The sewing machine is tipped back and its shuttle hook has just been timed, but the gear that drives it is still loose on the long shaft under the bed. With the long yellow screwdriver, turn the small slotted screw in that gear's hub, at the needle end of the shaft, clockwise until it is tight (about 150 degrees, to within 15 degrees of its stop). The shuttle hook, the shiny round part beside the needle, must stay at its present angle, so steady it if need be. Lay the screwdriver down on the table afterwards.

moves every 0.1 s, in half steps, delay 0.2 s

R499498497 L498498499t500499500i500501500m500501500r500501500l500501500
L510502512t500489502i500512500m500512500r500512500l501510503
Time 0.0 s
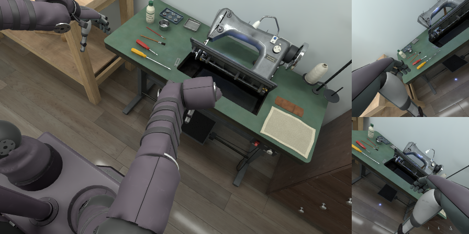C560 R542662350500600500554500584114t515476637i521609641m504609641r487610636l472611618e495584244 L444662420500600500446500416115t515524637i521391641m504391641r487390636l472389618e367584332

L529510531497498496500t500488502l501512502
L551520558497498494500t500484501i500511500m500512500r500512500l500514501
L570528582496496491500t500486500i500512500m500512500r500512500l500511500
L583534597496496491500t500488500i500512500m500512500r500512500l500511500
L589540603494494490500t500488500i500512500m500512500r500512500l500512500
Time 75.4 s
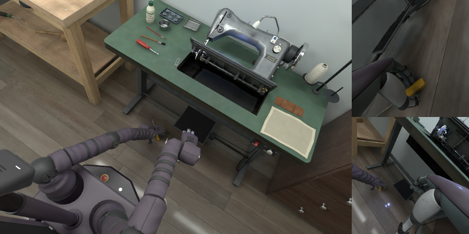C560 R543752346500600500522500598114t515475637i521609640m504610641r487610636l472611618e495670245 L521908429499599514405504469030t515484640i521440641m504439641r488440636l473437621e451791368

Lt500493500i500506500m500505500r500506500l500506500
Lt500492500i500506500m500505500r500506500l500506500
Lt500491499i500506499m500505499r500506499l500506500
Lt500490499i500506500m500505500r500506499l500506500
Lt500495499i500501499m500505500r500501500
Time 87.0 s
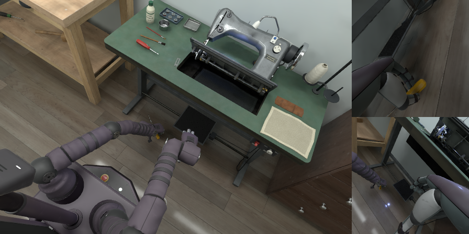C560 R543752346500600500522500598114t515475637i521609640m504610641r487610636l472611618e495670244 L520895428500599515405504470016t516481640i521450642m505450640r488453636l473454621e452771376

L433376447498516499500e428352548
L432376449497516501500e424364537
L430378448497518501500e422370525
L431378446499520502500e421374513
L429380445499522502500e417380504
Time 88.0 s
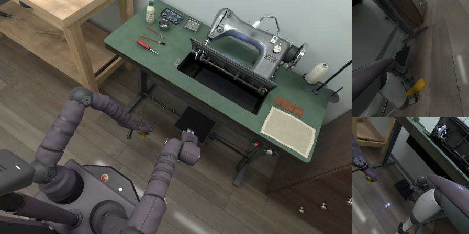C560 R543752346500600500522500598114t515475637i521609640m504610641r487610636l472611618e495670244 L494849407504599515400504495016t516481640i521450642m505450640r488453636l473454621e423716387

L430382443499524502500e393410458
L430382443499526502500t501456484m500514491r501505498e390416452
L430382443497526501500e385422444
L428382442497526501500e379430437
L432386444499524502500e381440434
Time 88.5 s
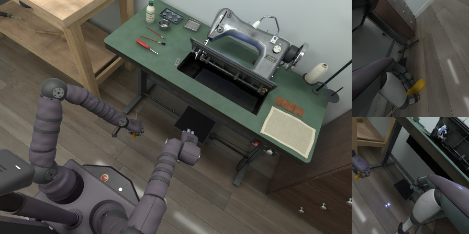C560 R543752346500600500522500598114t515475637i521609640m504610641r487610636l472611618e495670244 L480825395506599514401505513016t516481640i521450642m504450640r488453636l473454621e402696380

L441404453499522502500e399454438
L455426465499516502500
L473456479
L488476489
L496492495498502499500
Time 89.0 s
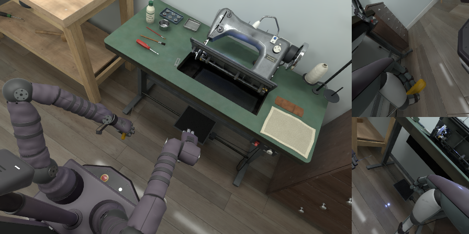C560 R543752346500600500522500598114t515475637i521609640m504610641r487610636l472611618e495670245 L467804384508599513404504529016t516481640i520450642m504451640r488454636l473454621e380684367

hold
L500498500
hold
hold
hold
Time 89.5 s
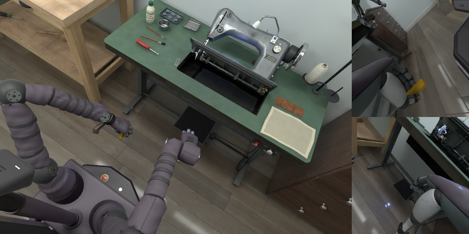C560 R543752346500600500522500598114t515475637i521609640m504610641r487610636l472611618e495670245 L466801383508599512405505530016t516481640i520450642m504451640r488454636l473454621e377683365

L500496500
R498492499e502494501 L500492500e501492498
R498484499e502486501 L500484500e501484498
R498474499e502476501 L498474499e500476500
R501468498e502468501 L498466499e500468500
R501460498e502460501 L498460499e500460500
R501452498e502452501 L500452500e500452500
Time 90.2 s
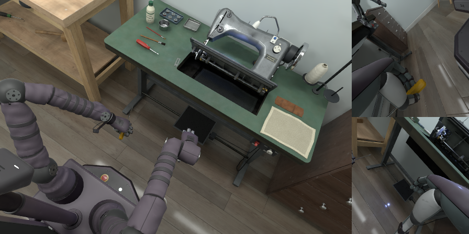C560 R543750346500600500522500598114t515475637i521609640m504610641r487610636l472611618e495667244 L466799383509599512405505530016t516481640i520450642m504451640r488454636l473454621e377680365

R498444499e500448500 L500444500e499446497
R498436499e498446499 L500436500e497442494
R498434499e498446499 L498434499t500456484e497442494
R499436497e500446500 L498436499e497442494
R499442497e500446500 L499442497e499444497
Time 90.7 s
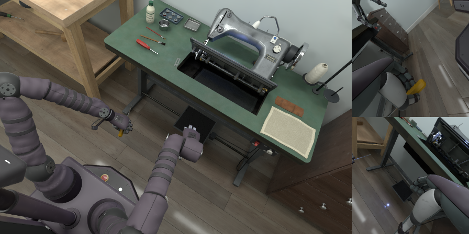C560 R543739346500600500522500598114t515475637i521609640m504610641r487610636l472611618e495657244 L466788383509599512405505530016t516481640i520450642m504451640r488454636l473454621e377669364

R498444499e502446501 L501444498e500446500
R500446500e501446503 L501446498e502446501
R500444500e501446503 L500444500e500446500
R500446500e501446503 L498446499e500446500
R498444499e502446501 L498444499e498446499
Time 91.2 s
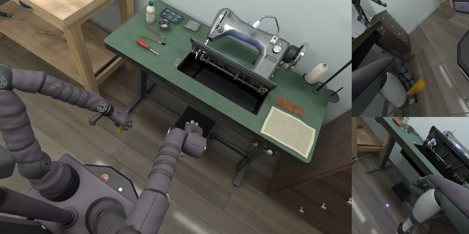C560 R543727346500600500522500598114t515475637i521609640m504610641r487610636l472611618e495646244 L466776383508599512405505530016t516481640i520450642m504451640r488454636l473454621e377658364

R498446499e502446501 L498446499e499446502
R499444497e500446500 L498444499e500444500
R499444497e500446500 L498444499e500446500
R499444497e502446501 L501444498e500446500
R498442499e502446501 L501442498e500446500
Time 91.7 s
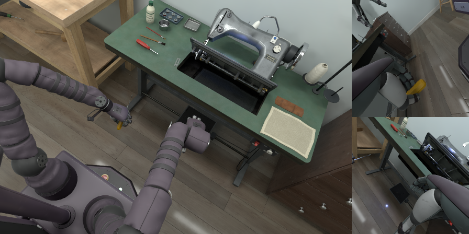C560 R543716346500600500522500598114t515475637i521609640m504610641r487610636l472611618e495635244 L466765383508599512405505530016t516481640i520450642m504451640r488454636l473454621e377647364

R498444499e501444503 L501444498e500444500
R498444499e501444503 L498444499e500444500
R498446499e501444503 L498446499e502444501
R498442499e502444501 L498442499e500444500
R500442500e502444501 L500442500e500444500
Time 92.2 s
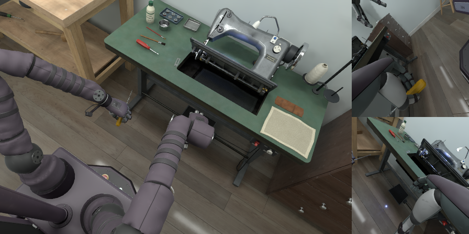C560 R543705346500600500522500598114t515475637i521609640m504610641r487610636l472611618e495623244 L466754383508599512405505530016t516481640i520450642m504451640r488454636l473454621e377635364

R501444498e502444501 L500442500e500444500
R499442497e502444501 L498442499e500444500
R499444497e502444501 L498444499e500444500
R498440499e500444500 L498440499e498444499
R498444499e501444503 L498444499e500444500
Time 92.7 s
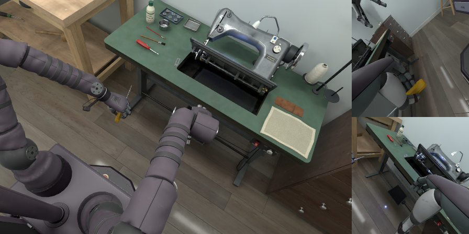C560 R543693346500600500522500598114t515475637i521609640m504610641r487610636l472611618e495612244 L466742383508599512405505530016t516481640i520450642m504451640r488454636l473454621e377624364

R498442499e501444503 L501442498e500444500
R498442499e501444503 L499442497e500444500
R499442497e500444500 L499442497e500444500
R499442497e502444501 L498442499e500444500
R499444497e502444501 L498444499e502444501
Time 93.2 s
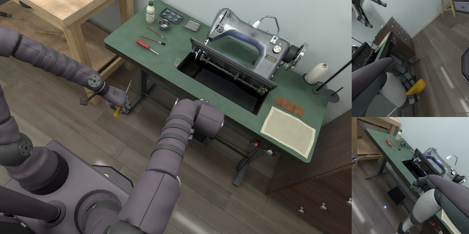C560 R543682346500600500522500598114t515475637i521609640m504610641r487610636l472611618e495600244 L466731383509599512405505531016t516481640i520450642m504451640r488454636l473454621e376612364

R498442499e501444503 L500442500e500444500
R498442499e501444503 L500442500e501444498
R498442499e501446503 L500442500e501444498
R498444499e502446501 L498444499e500446500
R499446497e502446501 L499444497e500446500
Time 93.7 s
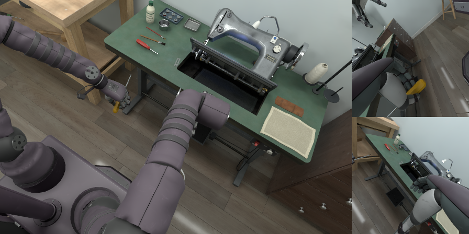C560 R543672346500600500522500598114t515475637i521609640m504610641r487610636l472611618e495591244 L466721383508599512405505530016t516481640i520450642m504451640r488454636l473454621e377603364

R499446497e502446501 L499444497e500446500
R499444497e501446503 L499444497e500446500
R498446499e501446503 L498448499e501446503
R498452499e503446504 L498452499e503448506
R498460499e504450505 L498460499e504454509
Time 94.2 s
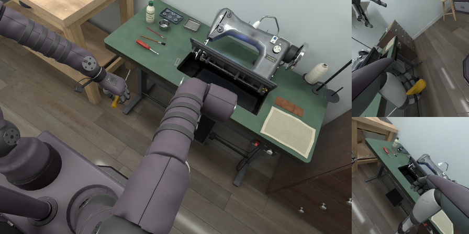C560 R543661346500600500522500598114t515475637i521609640m504610641r487610636l472611618e495580244 L466709383508599512405505530016t516481640i520450642m504451640r488454636l473454621e377592364

R498470499e503460504 L498468499e503464506
R499478497e501474503 L498478499e501476503
L498486499e500488500
R499492497 Le500496500
hold
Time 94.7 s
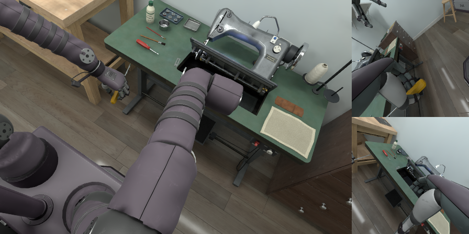C560 R543653346500600500522500598114t515475637i521609640m504610641r487610636l472611618e495570245 L466702383508599512405505531016t516481640i520450642m504451640r488454636l473454621e377583365

Lt499456485i497528484r501505497
hold
hold
hold
Lt501454484i496525485m501513493r501504498
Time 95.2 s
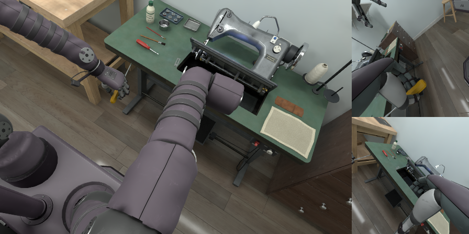C560 R543652346500600500522500597114t515475637i521609640m504610641r487610636l472611618e495570245 L466701383508599511405505530016t514482640i521451641m504451640r488453636l473454621e377583365

hold
hold
Li495523487m501513492
hold
hold
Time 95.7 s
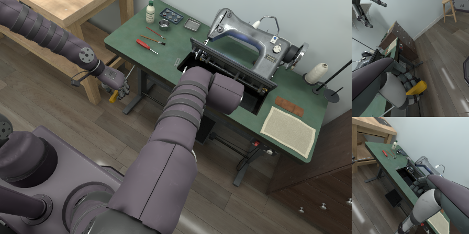C560 R543652346500600500522500598114t515475637i521609640m504610641r487610636l472611618e495570244 L466701383508599512405505530016t513482640i523452641m504451640r488452636l473454621e377583365

Lt503454483
hold
hold
hold
hold
Lt504454484
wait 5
Lt505454483
hold
hold
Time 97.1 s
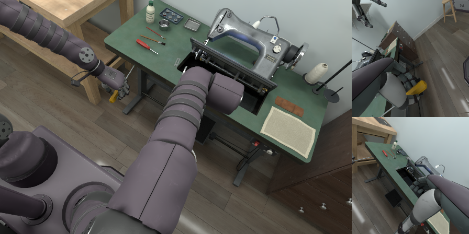C560 R543652346500600500522500598114t515475637i521609640m504610641r487610636l472611618e495570244 L466701383508599512405505530016t514482640i523452641m504451640r488452636l473454621e377583365

hold
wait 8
Lt505453483i495524486
hold
hold
hold
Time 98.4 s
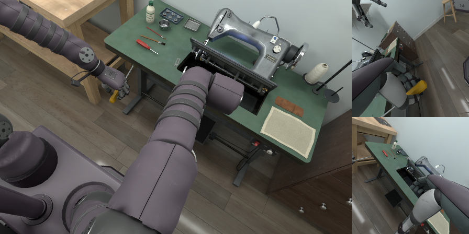C560 R543652346500600500522500598114t515475637i521609640m504610641r487610636l472611618e495570244 L466701383508599512405505530016t515482640i522452641m504451640r488453635l473454621e377583365

hold
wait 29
Lt505453483r500503499
hold
hold
hold
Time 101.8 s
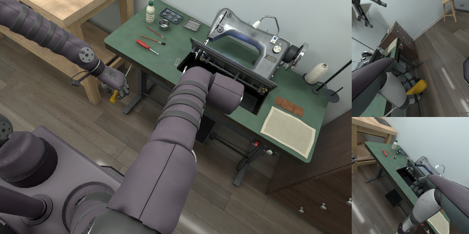C560 R543652346500600500522500598114t515475637i521609640m504610641r487610636l472611618e495570244 L466701383508599512405505530016t516482640i522451641m504451640r488454635l473454621e377583365

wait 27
Lt503454483i496526485m500512493
hold
hold
hold
hold
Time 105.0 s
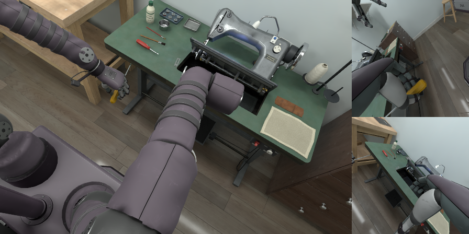C560 R543652346500600500522500598114t515475637i521609640m504610641r487610636l472611618e495570244 L466701383508599512405505530016t516481640i521451641m503451640r487454635l473454621e377583365

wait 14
Lt502454483
hold
hold
hold
hold
hold
hold
L518490518502506501500
L537482542503510499500
L562472571503518499500
L577466590503522499500
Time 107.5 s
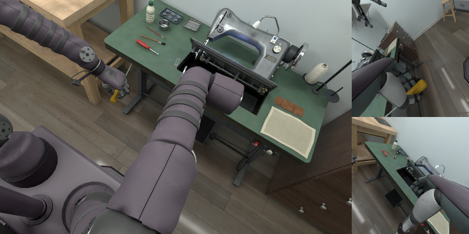C560 R543652346500600500522500598114t515475637i521609640m504610641r487610636l472611618e495570244 L467701385509599512405504532016t515481640i521451641m503451640r487454635l473454621e377583365

L588460600503526499500
L590460603503526499500
L592472604504524497500
L593490607504520497500
L594516605503514499500
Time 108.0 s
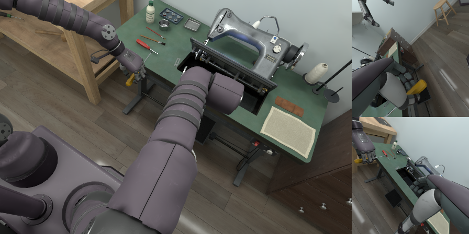C560 R543652346501600500522500598114t515475637i521609640m504610641r487610636l472611618e495570244 L486693406511599512413504548016t515481640i521451641m503451640r487454635l473454621e387594380

L593536603503510499500
L592548600503508499500
L591554599503506499500
R498498499 L585564596501506498500
L576572592
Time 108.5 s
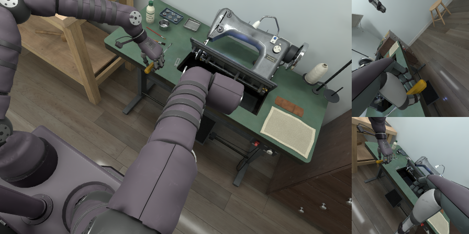C560 R543652346501600500522500597114t515475637i521609640m504610641r487610636l472611618e495570244 L503699425512599511417504556016t515481640i521451641m503451640r487454635l473454621e401610391

L557574572
L538568553503500499500
L519552528
L507536513t502454482r500502500
L501522503
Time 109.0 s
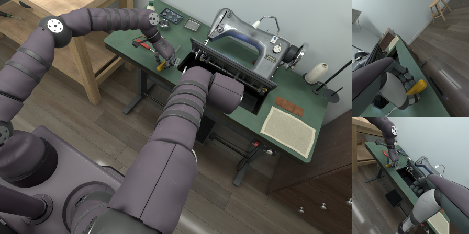C560 R544652346500600500522500598114t515475637i521609640m504610641r487610636l472611618e495570244 L516713441513599511418504557016t515481640i521451641m503451640r487454635l473454621e421634395

L499514502
hold
Lt502454483r501504499
L498502499
hold
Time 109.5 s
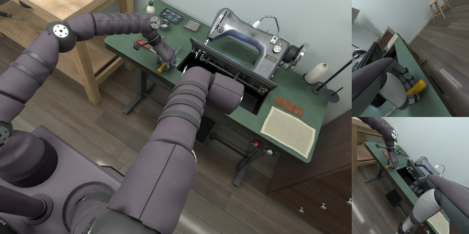C560 R543652346500600500522500597114t515475637i521609640m504610641r487610636l472611618e495570244 L517717442513598512418504557016t515481640i521451641m503451640r487454636l473454621e424639395

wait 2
Lt502455484i496525486r501503499
Lt500478495i498513494m501506497r500502500
Lt500501500i499500500m500499500r500499500
Lt500502500i499497500m500498500r500498500l500497500
Lt500503500i500496500m500496500r500495500l500495500
Lt500507499i500486499m500489499r499486500l500481500
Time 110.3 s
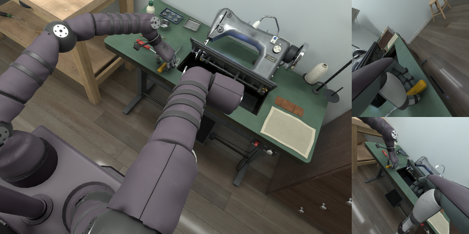C560 R543652346500600500522500598114t515475637i521609640m504610641r487610636l472611618e495570244 L517717442513598512418504557020t515484640i521449641m503449640r487453636l473454621e424639395

Lt500510499i500480499m500483500r499479500l500478500
Lt500509499i500486499m501486500r501488499
Li500495500m501493501r501491500l500491499
L496498500t500501500
L492492503t501500500
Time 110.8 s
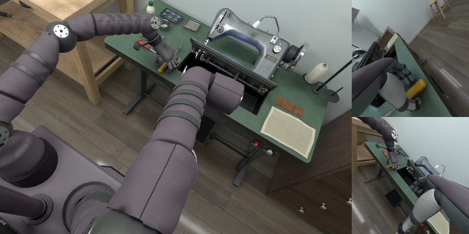C560 R544652346500600500522500598114t515475637i521609640m504610641r487610636l472611618e495570244 L517718442513598512418504557046t515491639i521430640m503432640r487434635l473430621e424639395

L490480506496498503500t501499500
L491462504494496508500t500497500
L484452510491494513500t500494501
L467456516489494517500
L457470523490494515500t500497500
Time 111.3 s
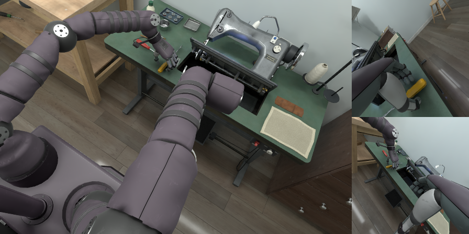C560 R543652346500600500522500598114t515475637i521609640m504610641r487610636l472611618e495570244 L515713443509599509417502556043t515488639i521431641m504431641r487430636l473427620e425638394

L460486520
L473494513
hold
hold
hold
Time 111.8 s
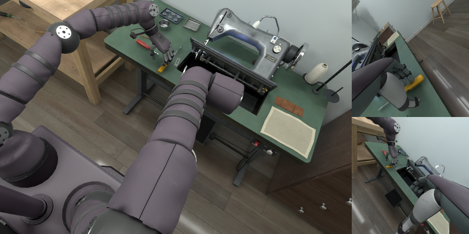C560 R543652346500600500522500598114t515475637i521609640m504610641r487610636l472611618e495570244 L508710446503600505416500554040t515485639i521431641m504431641r487430636l473427620e427638393

hold
hold
hold
L497498496
hold
L496498498
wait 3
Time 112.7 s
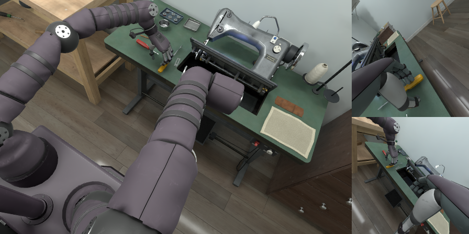C560 R543652346500600500522500598114t515475637i521609640m504610641r487610636l472611618e495570244 L508710447502600505416499554040t515485639i521431641m504431641r487430636l473427620e426638394

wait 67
L499504497
L500510496
L500514496
L499514497
L499510497
hold
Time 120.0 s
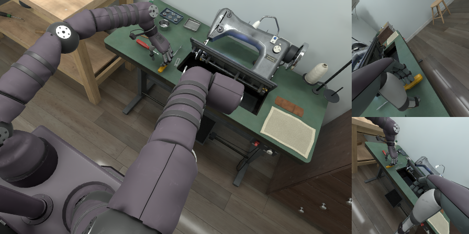C560 R543652346500600500522500598114t515475637i521609640m504610641r487610636l472611618e495570244 L508712446502600505416499554040t515485639i521431641m504431641r487430636l473427620e426639394

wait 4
L501500498
L505500496i501498501
L507500495
L509500491
L509500491i500497501
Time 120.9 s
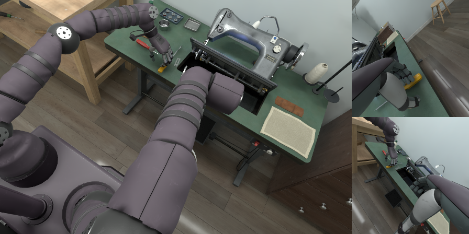C560 R543652346500600500522500598114t515475637i521609640m504610641r487610636l472611618e495570244 L509713446503600505416500554039t515485639i521433640m504431641r487430636l473427620e427640394

L510500489
L512500490i500496501
L512500490
L509502491
L508502493
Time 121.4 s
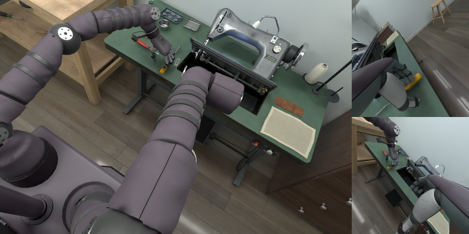C560 R543652346500600500522500598114t515475637i521609640m504610641r487610636l472611618e495570244 L511713445503600505416500554039t515485639i521432640m504431641r487430636l473427620e428640393

hold
L503500495i500496501
L500492496
L499480497
L498458499
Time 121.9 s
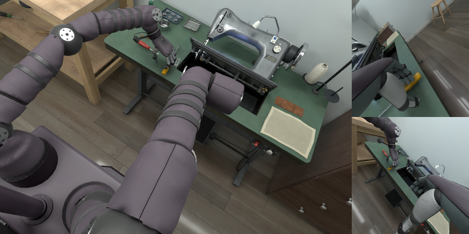C560 R543652346500600500522500598114t515475637i521609640m504610641r487610636l472611618e495570244 L512713444503600505416500554039t515485639i521432640m504431641r487430636l473427620e429640393

L498442499i500502500
L498448499i500503499
hold
hold
hold
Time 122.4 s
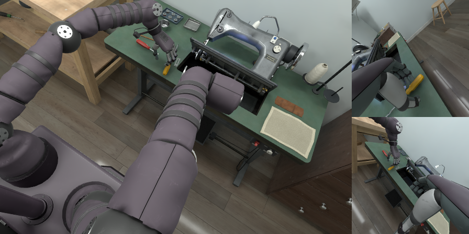C560 R543652346500600500522500598114t515475637i521609640m504610641r487610636l472611618e495570244 L512705444503600505416499554040t515485639i521430641m504431641r487430636l473427620e429636392

hold
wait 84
L502500496497496494500r500503500l500503500
L505502494493490487500t500490499i500505499m500503499
L510506489489484478500t500497500i500503500m500502500
L512508486487480473500t501487498i500507499m500505499
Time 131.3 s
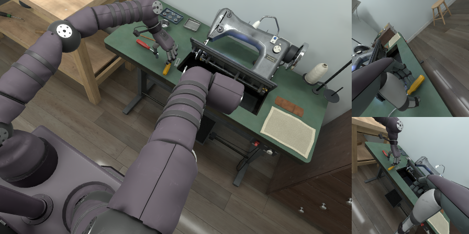C560 R543652346500600500522500598114t515475637i521609640m504610641r487610636l472611618e495570244 L513704444503600505415500553039t515485639i521431640m504431641r487431636l473428620e428636392

L513510484485478468500t500503501i500499501m500500501
L515508485484476467500
L513508484484476469500e435516525
L511510488487478473500e442522521
L507522490492486480500e464528517
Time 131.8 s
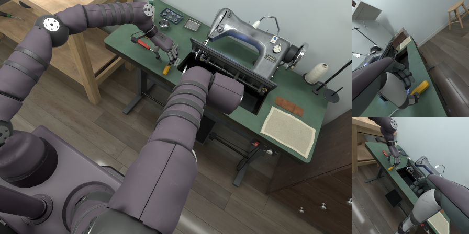C560 R543652346500600500522500598114t515475637i521609640m504610641r487610636l472611618e495570244 L516706441521598498411520541031t515480640i521434641m504434641r487433636l473430620e417635396

L503538495
L502546496498498495500
L501544498
L500532500
L498522499
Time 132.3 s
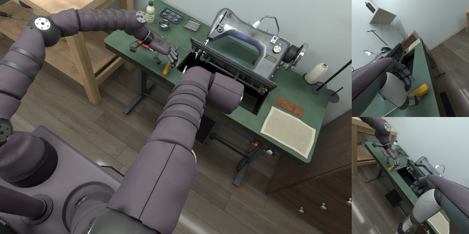C560 R543652346500600500522500598114t515475637i521609640m504610641r487610636l472611618e495570244 L519712439534594495411534531034t515482640i521433641m504434641r487433636l473430620e410640399

hold
hold
hold
L499504497
Lt500502500
hold
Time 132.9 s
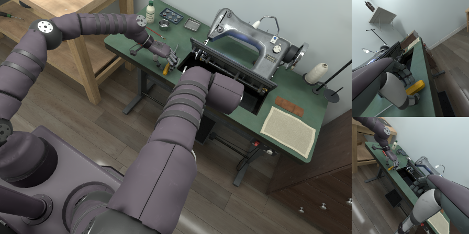C560 R543652346500600500522500598114t515475637i521609640m504610641r487610636l472611618e495570244 L519716440534594495411534530033t515481639i521433641m504434641r487433636l473430620e410643400

Lt499503500
Lt499500500i500503499m500503499r500502500l500502500
Lt500497501i500506500m500506500r500505500l500505500
Lr500505500
Lt500496500i500505500m500505500r500505500l500505500
Lt500496500i500506500m500506500r500505500l500505500
Lt500496500i500505500m500506500r500505500l500505500
Lt500501500i500499500m500500499r500505500l500504500
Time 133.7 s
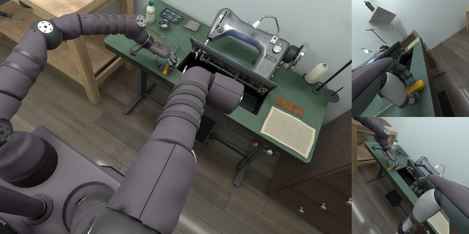C560 R543652346500600500522500598114t515475637i521609640m504610641r487610636l472611618e495570244 L519716439534594495411534530022t515477640i521441641m504441641r487439636l473437620e410643400

Lt500497499i500501499m500501499r500506500l500506500
Lt501493498i500503498r500504500
Lt501494499r500501500
Li499504499m500502499r501502499
Lt500494499
